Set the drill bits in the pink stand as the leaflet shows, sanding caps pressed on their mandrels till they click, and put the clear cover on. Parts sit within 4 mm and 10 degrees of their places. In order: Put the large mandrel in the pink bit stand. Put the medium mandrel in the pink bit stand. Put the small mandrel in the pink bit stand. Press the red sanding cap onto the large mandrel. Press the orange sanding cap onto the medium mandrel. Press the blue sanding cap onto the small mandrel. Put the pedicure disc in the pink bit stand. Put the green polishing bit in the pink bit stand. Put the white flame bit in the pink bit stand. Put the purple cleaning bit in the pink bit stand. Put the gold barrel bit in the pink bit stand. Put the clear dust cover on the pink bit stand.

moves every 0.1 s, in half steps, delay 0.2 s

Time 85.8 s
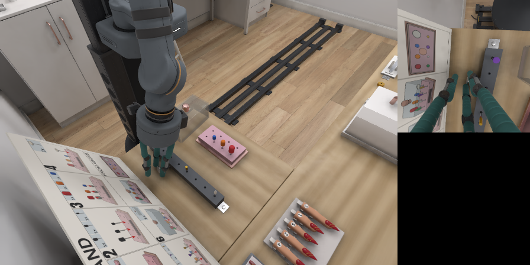C551 R464635334479597486491512599027e473513375

hold
hold
hold
hold
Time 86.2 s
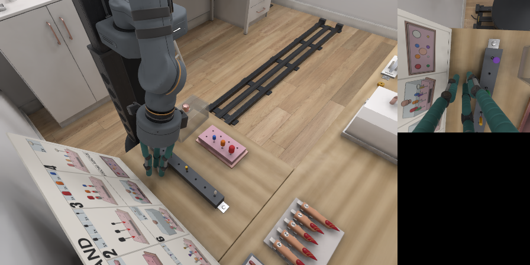C551 R464635334479597486491512599023e473513375

R500488502
R500470502
R502446502498500502500
R507424503497500505500
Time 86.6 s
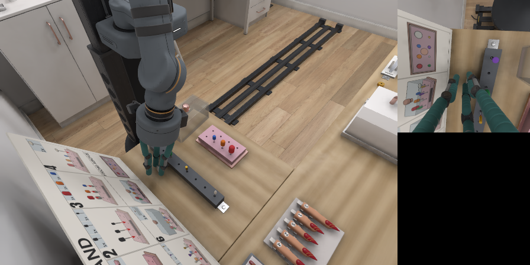C551 R464633335479597486491512599023e473512375

R516420511492498510500
R526434520485496519500
R531454525480494526500
R535476526477494529500
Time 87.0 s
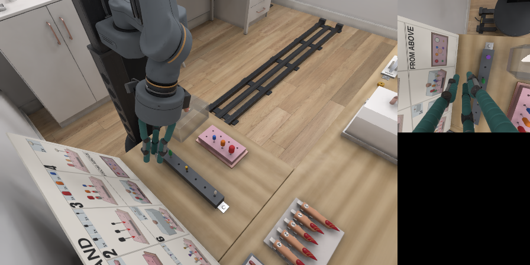C551 R466618336474595481489517598023e474504386

R535490526477496529500
R537494526477496529500
R537494524477494529500
R537494524477494529500
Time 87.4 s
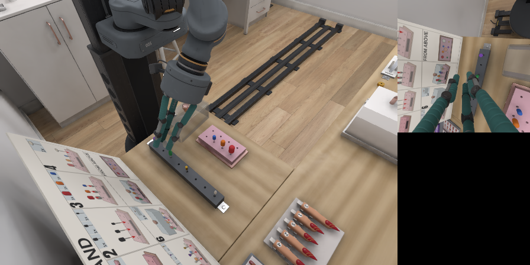C551 R473612342458583464481530593023e487502398

R539494526476494527500
R539494527478494526500
R537494526479496528500
R535494526479496528500
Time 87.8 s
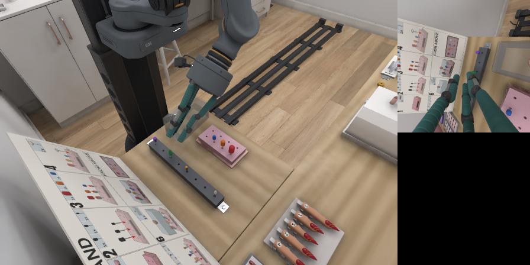C551 R481611348445566449470541586023e504508403

R537494526479494528500
R537492526479494528500
R537492528479496528500
R537492528478496526500
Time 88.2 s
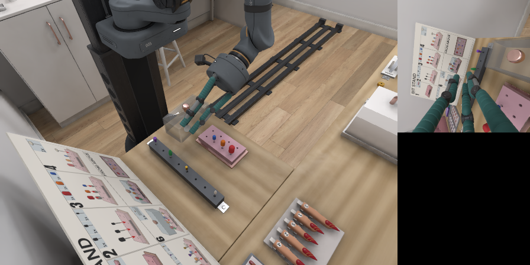C551 R489609353435544437457547577023e521519409

R535496526478496526500
R535502526478498526500
R531520523482498524500
R526544518485498519500
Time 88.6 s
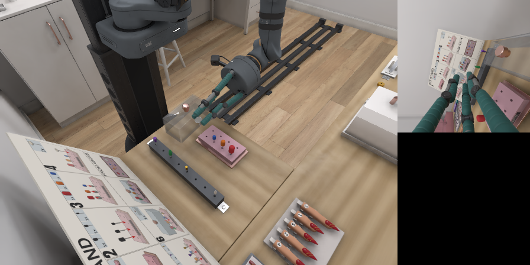C551 R497608360430519431446550568023e535534416

R516554511490498514500
R507548505
R500536500
R498524500
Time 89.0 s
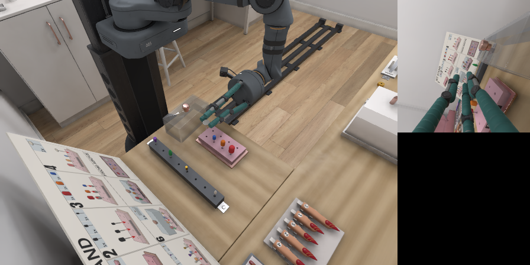C551 R502617363429502429439549562023e543556420

R500514500
hold
hold
hold
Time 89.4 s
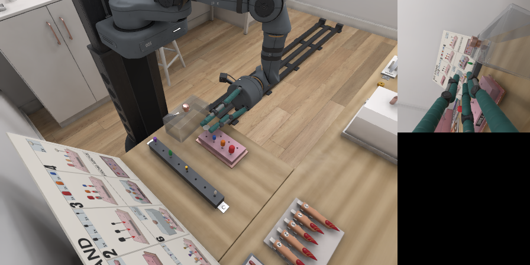C551 R502622363430503429439549562023e544562420

hold
R500504498
R498508498
R498510498
R500510500
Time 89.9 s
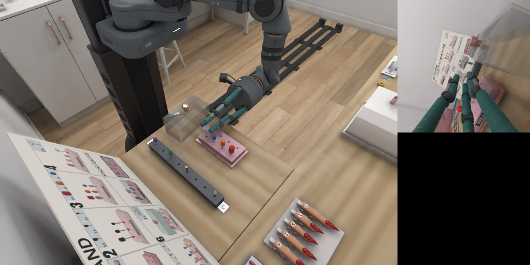C551 R502622363430503429439549562023e544562420

R500510500
R500510500
R500510500
R500510500
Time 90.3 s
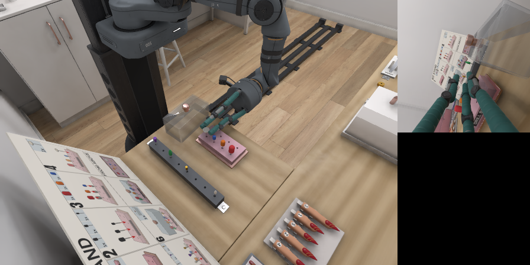C551 R502624363430503429439549562023e544564419

R500510500
R500508500
hold
hold
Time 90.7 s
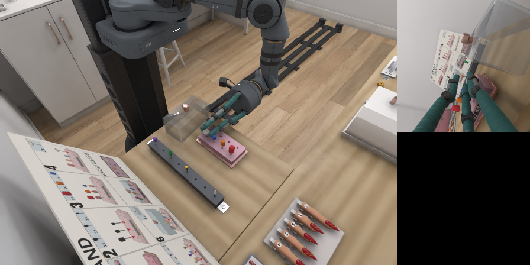C551 R502626363430503429439549562023e543566419

hold
R500500500500500500510
R500500500500500500505
hold
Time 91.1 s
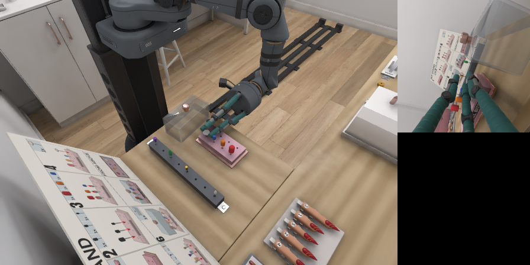C551 R502627363430503429439549562023e543566419

hold
hold
hold
R512500512
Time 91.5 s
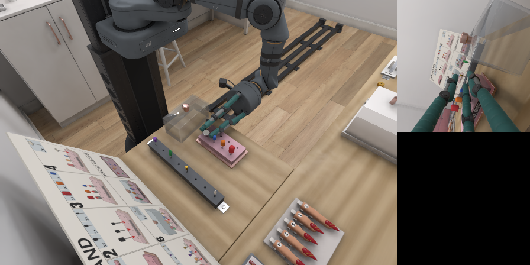C551 R502627363430503429439549562028e543566419

R524494522
R515472516506498497500
R493452497511496492500
R471460483518496485500
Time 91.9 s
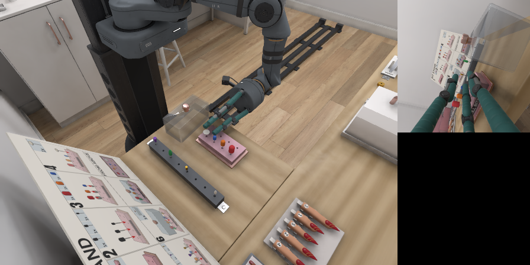C551 R505626366430504429439548562028e544566422

R457478473523494482500
R454490470525494481500
R454494472525494479500
R454496472525494479500
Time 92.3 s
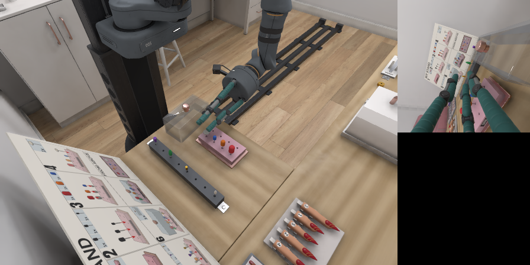C551 R498618362435522427441546567028e541546419

R454496472525494479500
R454496470525494479500e416424462
R454496470525494479500
R457496475523494482500
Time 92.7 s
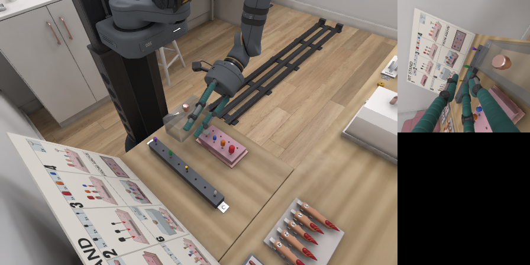C551 R488617355444546431444541572028e528527409

R461502476520494484500
R472516479512496490500
R483524485505498495500
R490520490
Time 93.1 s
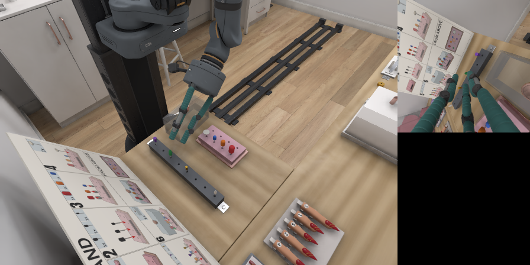C551 R479618349455563437446536576028e509513402

R492512491500500500500
hold
R500502498
hold
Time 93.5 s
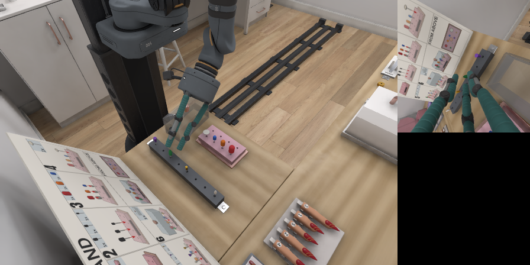C551 R477621347456565438446536576028e507515397

hold
R494510491500500500492
R489520484502500500500
R489520482
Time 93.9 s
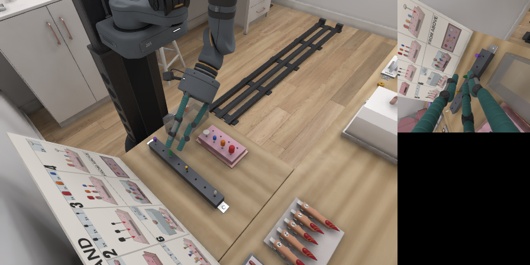C551 R477622347456564438446536576028e507515396

R492512487
hold
hold
R500500500
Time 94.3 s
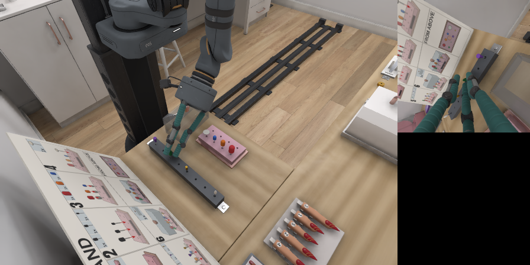C551 R475625343456565438446535576020e506518392

hold
R500502500500500500486
hold
R500500500
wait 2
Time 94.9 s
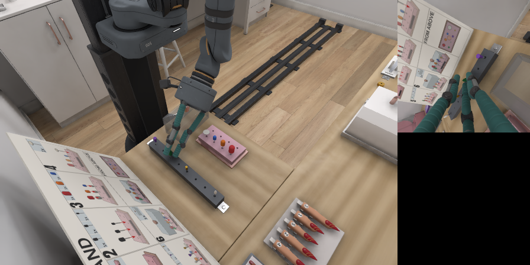C551 R475626343456565438446535576020e506519391

hold
hold
hold
hold
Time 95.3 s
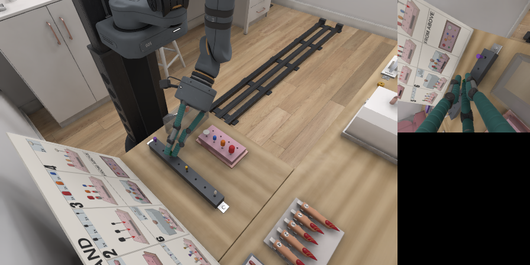C551 R475625343456565438446535576013e506518391

hold
R502496500
R502480500
R504462501
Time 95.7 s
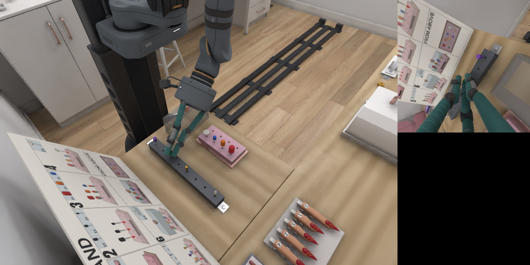C551 R475625343456565438446535576012e506518391

R521444504500496498500
R542438507500494500500
R567456508500490500500
R589482510500488498500
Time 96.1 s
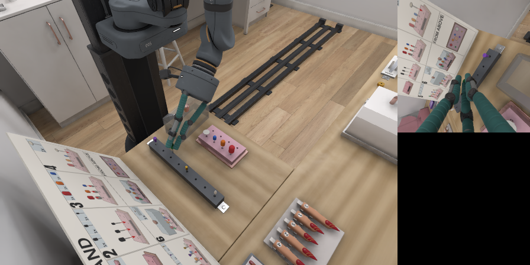C551 R478616344458566437444536575012e503511397

R601494510500486498500
R602496512500486498500
R600496513500484498500
R596500513500484498500
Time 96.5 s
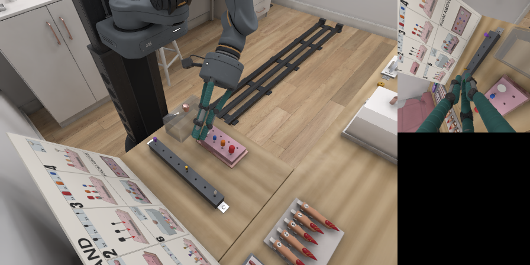C551 R495612346463566434439536571012e508507409

R589512510500486498500
R577524509500488498500
R548534506500492498500
R523536502
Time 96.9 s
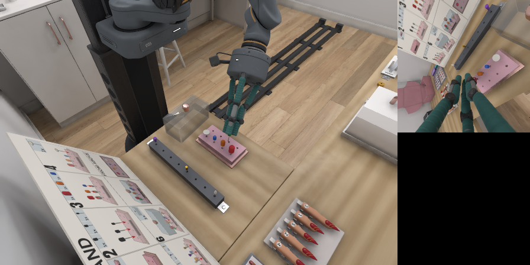C551 R518613350471566431432537563012e517510415

R506528501500498498500
R500518500
R498508500
hold
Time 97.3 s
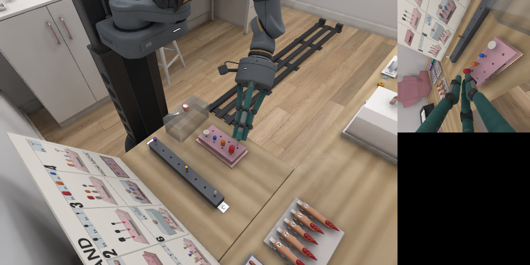C551 R523620350474566429430538561012e523516415

hold
R500500500
R500502500502500498500
R500504500
R498504498502500498500
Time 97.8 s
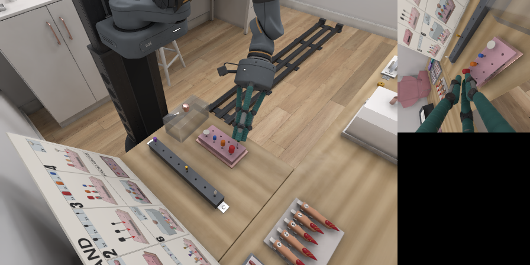C551 R523620350474566430430538561012e523517414

R498502500502500498500
R500502500501500496500
R500504500501500496500
R500506498502500498500
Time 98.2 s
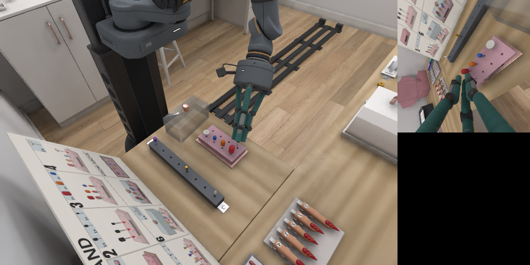C551 R522621350476568430431538561012e522516414

R500508498
R500508500
R500510502
R500510502
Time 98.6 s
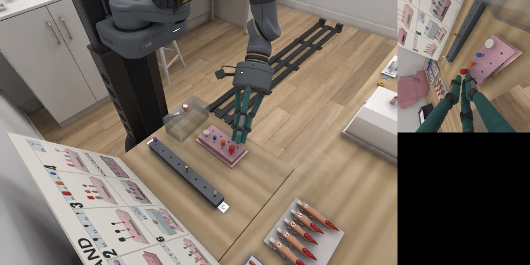C551 R522623350477568431432539562012e522517413

R500512500
R500510500
R500508500
hold
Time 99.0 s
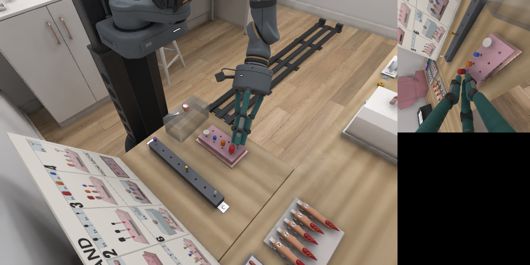C551 R522625350477568431432539562012e523518412

hold
R500502500500500500510
R500502500500500500508
hold
hold
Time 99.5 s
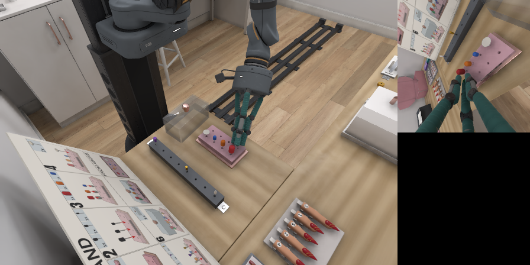C551 R522626350477568431432539562012e524519412

hold
hold
R504486511
R507470517
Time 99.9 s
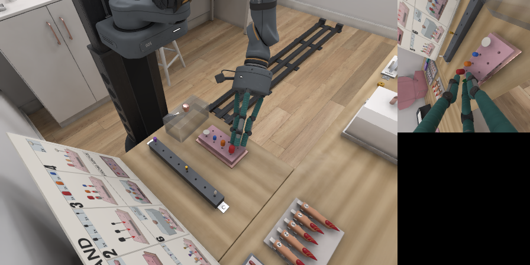C551 R522626350477568431432539562020e524519412

R498456500500498500500
R483454471498496502500
R465472439495496507500
R457494420494494509500
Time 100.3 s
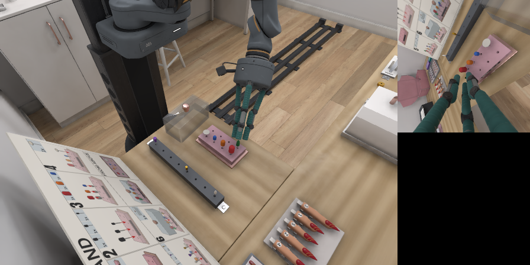C551 R523620352477568430431539561020e521515415

R456506414494492509500
R456508414493492507500
R459510420493492507500
R463514429493492507500
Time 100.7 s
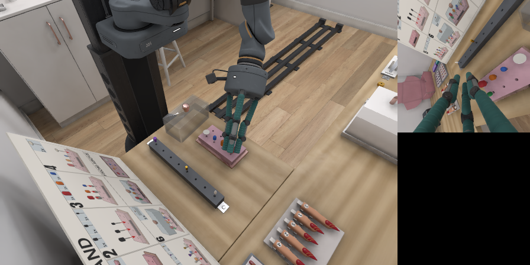C551 R515617336477564427426537556020e515515405

R477520449
R486526470
R495520483498498500500
R496512491
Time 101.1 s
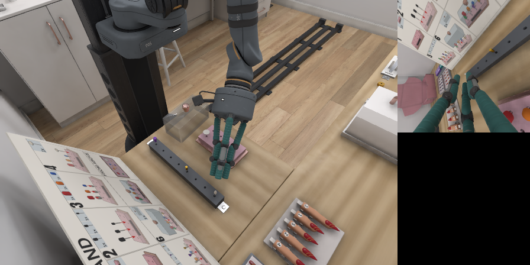C551 R508619322477560424422536552020e511520392

R499506496
hold
hold
hold
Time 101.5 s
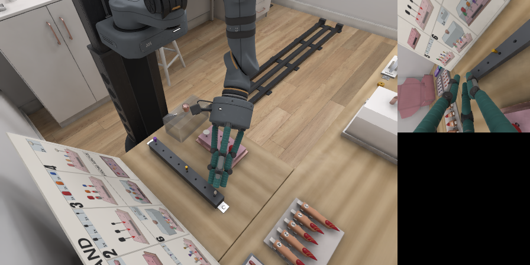C551 R506623318478560423422536551020e511523389

hold
R499506492500500500497
R495512485
R495514481
R495514485
R496508489
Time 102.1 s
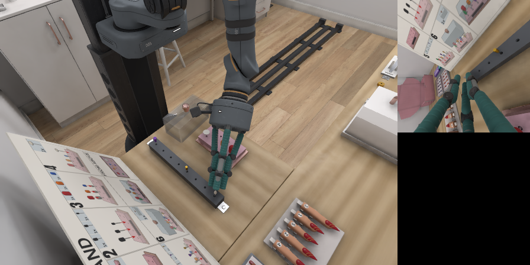C551 R506624317478560423422536551017e510524388

R497504494
R499502496
hold
hold
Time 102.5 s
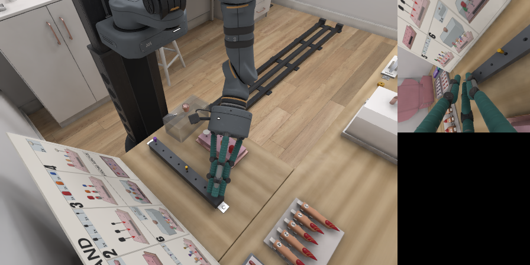C551 R505627314478560423422536551017e510526386

hold
R500500502500500500483
hold
R500500500
hold
